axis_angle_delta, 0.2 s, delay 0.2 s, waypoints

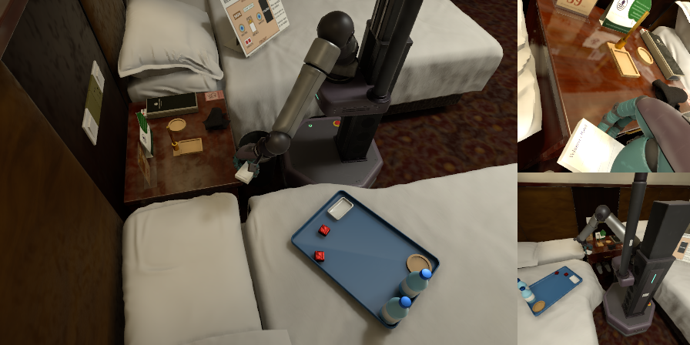R 462 360 613, 0 0 -100, 79 -62 0, 52, tips 15 13 125, 23 79 125, 6 79 125, -10 43 56, -22 42 51. Base. Camera 476 1063 1546, -5 -59 -80, -100 10 -1

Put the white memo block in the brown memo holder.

position: 9.4 -8.0 0.7; rotation: 0.00 -0.02 -1.00 20.4; gripper: 3.7; thumb: 0.1 1.1 -0.1; index: 0.0 -0.6 -0.1; middle: 0.1 -0.6 -0.1; ring: 0.0 -0.1 0.0; little: 0.0 0.0 0.0
base: 0.0 0.0 0.0
